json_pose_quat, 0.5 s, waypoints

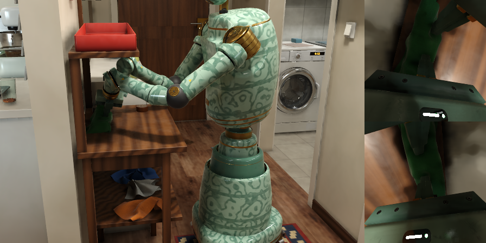R 597 -88 843, 44 1 -90, 90 0 44, 0. L 607 -16 828, 19 -50 -84, -98 -5 -19, 0. Base. Camera 572 1622 1324, -17 -93 -31, -98 18 0
{"right": {"position": [0.597, -0.088, 0.843], "rotation": [0.156, 0.688, 0.689, 0.165], "gripper": 0.000}, "left": {"position": [0.607, -0.016, 0.828], "rotation": [0.115, 0.678, -0.679, 0.257], "gripper": 0.000}, "base": [0.000, 0.000, 0.000]}

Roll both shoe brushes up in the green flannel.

{"right": {"position": [0.609, -0.088, 0.841], "rotation": [0.157, 0.688, 0.689, 0.166]}, "left": {"position": [0.606, -0.016, 0.825], "rotation": [0.115, 0.679, -0.679, 0.255]}}
